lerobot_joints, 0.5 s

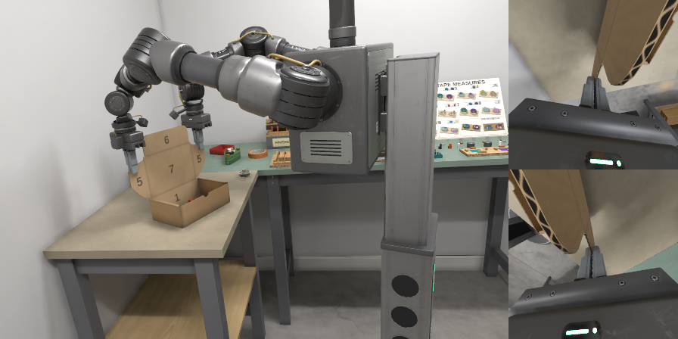R joints 111 5 -124 68 -67 31 -108, 626 -126 1068, 0 0 -100, 99 -14 0, 2. L joints 110 2 -133 54 -65 40 -135, 669 165 1067, 0 0 -100, -99 15 0, 2. Torso joints 795. Base. Camera -197 921 1365, 48 -83 -30, -88 -47 -10
{"right_j1.pos": 111.3, "right_j2.pos": 4.9, "right_j3.pos": -124.1, "right_j4.pos": 68.5, "right_j5.pos": -67.3, "right_j6.pos": 31.3, "right_j7.pos": -108.2, "right_grip.pos": 2, "left_j1.pos": 109.7, "left_j2.pos": 2.0, "left_j3.pos": -133.4, "left_j4.pos": 54.0, "left_j5.pos": -65.4, "left_j6.pos": 40.1, "left_j7.pos": -135.3, "left_grip.pos": 2, "t1.pos": 795.2, "forward.pos": 0.0, "left.pos": 0.0, "turn_left.pos": 0.0}

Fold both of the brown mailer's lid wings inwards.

{"right_j1.pos": 110.0, "right_j2.pos": 7.5, "right_j3.pos": -117.3, "right_j4.pos": 74.4, "right_j5.pos": -71.4, "right_j6.pos": 24.9, "right_j7.pos": -82.7, "right_grip.pos": 0, "left_j1.pos": 109.1, "left_j2.pos": 7.2, "left_j3.pos": -123.0, "left_j4.pos": 62.0, "left_j5.pos": -70.8, "left_j6.pos": 30.0, "left_j7.pos": -111.4, "left_grip.pos": 0, "t1.pos": 796.0, "forward.pos": -0.1, "left.pos": 0.0, "turn_left.pos": 0.0}
